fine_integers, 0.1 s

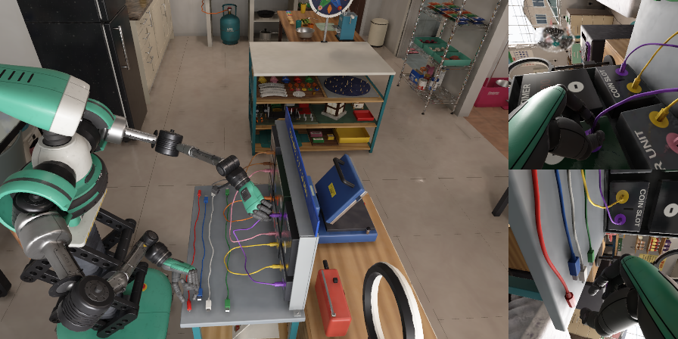R 407 -268 821, 16 -75 -64, 99 16 6, 11, tips 15 28 124, 15 65 126, 6 43 74, -10 40 66, -22 39 60. L 678 -75 983, 76 0 -65, 0 100 0, 0, tips 17 -39 123, 17 -56 124, 6 -44 67, -10 -41 61, -22 -40 55. Base. Camera 565 -890 1840, 6 78 -62, 100 -6 2
40675,-26850,82144,15558,17699,-6649,1071,1508,2834,12406,1524,6474,12572,620,4336,7408,-997,4000,6602,-2156,3916,5979,67848,-7487,98284,18,22831,-41,0,1724,-3887,12342,1652,-5556,12381,614,-4414,6716,-1005,-4098,6075,-2164,-3993,5476,0,0,0

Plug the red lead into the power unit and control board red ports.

40599,-26882,82206,15559,17702,-6647,1073,1520,2828,12404,1567,6495,12519,548,4324,7416,-994,4005,6539,-2053,3917,5991,67022,-7421,98843,-1,22821,-37,1732,1424,-2487,12442,1452,-7056,12581,610,-4390,6981,-1012,-3978,6524,-2086,-3952,5942,-28,-6,-2
